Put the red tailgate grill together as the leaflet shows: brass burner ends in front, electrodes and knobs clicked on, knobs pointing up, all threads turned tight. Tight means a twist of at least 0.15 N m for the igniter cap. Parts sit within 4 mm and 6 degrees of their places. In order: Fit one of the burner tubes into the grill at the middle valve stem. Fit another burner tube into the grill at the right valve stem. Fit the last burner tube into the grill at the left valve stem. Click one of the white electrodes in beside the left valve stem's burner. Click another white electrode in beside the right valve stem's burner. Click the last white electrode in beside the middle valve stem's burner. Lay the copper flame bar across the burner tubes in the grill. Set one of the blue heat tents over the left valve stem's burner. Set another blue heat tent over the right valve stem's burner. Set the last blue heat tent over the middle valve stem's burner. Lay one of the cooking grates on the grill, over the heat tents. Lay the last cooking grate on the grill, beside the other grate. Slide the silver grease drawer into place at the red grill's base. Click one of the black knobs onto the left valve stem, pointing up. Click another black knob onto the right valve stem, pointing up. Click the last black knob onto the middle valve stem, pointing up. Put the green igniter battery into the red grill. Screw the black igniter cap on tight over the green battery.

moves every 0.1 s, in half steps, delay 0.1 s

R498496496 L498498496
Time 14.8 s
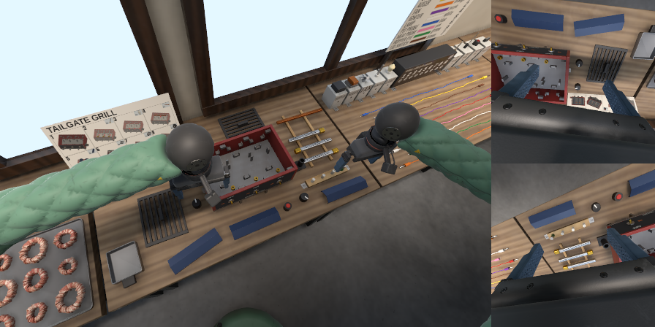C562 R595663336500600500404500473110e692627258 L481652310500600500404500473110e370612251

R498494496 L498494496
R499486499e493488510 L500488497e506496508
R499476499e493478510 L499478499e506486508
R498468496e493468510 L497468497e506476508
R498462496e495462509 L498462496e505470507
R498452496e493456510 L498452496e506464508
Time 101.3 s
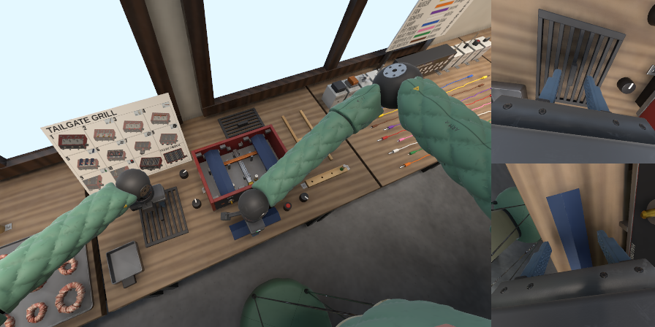C562 R516719304500600500461500592080e611612368 L430715317500600500593500536040e386609209

R532538510
R519536503
R507528501
R501522499
R501518499500500500460
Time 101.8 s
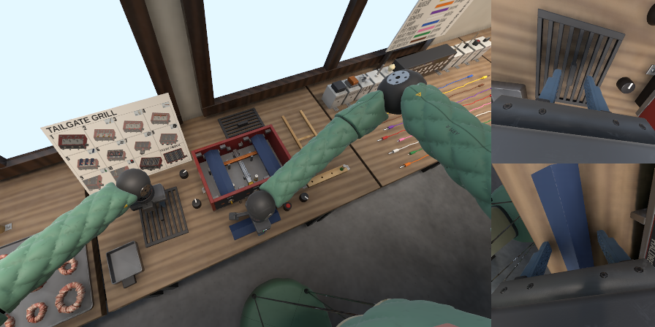C562 R521728306500600500461500592080e616617367 L430715317500600500593500536040e386609209

R503508500500500500460e493502499
R503500500500500500460
R501496499500500500460
R503494497501500501490
R506474497501504501490
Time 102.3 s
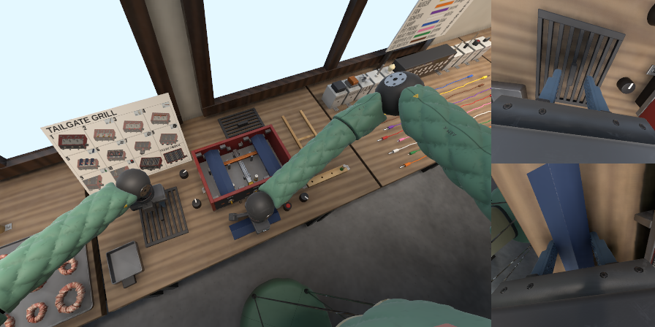C562 R521730306500600500461500592056e615618367 L430715317500600500593500536040e386609209

R508450494500510500490
R512420492500522500500
R518398492500534500500e532458513
R517386502500548500500e534452513
R513384515500558500500e539454511
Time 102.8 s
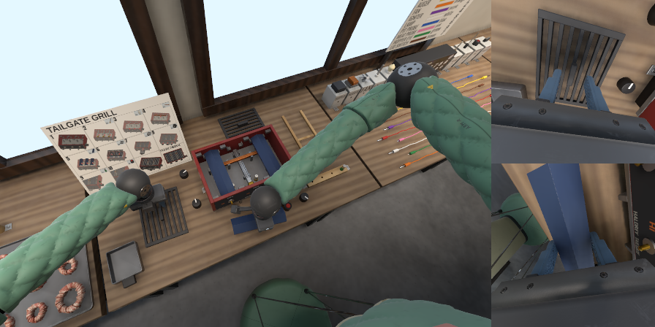C562 R524712305500600500480500598056e621612369 L430715317500600500593500536040e386609209

R507392534499562499500e541460508
R501400552499566499500e543460507
R490420570500566500500e533470503
R482438581500566500500e526478502
R477460593500564500500e516486501
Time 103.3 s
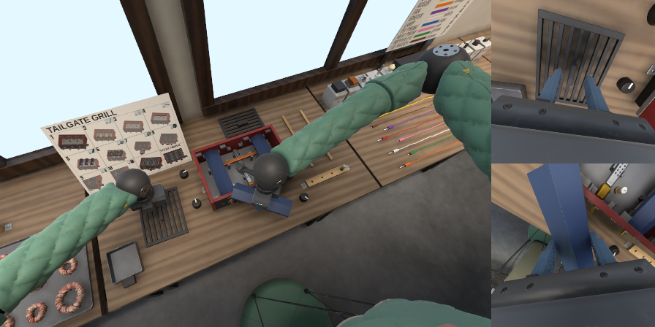C562 R523687318500600500538500593056e632601371 L430715317500600500593500536040e386609209

R473474600501564501500e508494500
R468492606501564501500e499508499
R466508605500560500500e490516499
R466524602500554500500e477522498
R468534590503544500500
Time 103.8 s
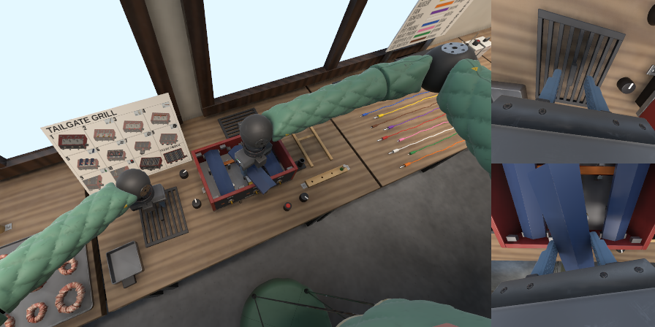C562 R514685345500600499582501557056e635599371 L430715317500600500593500536040e386609209

R478536562503528500500
R487532537501516501500
R496516516501508501500
hold
hold
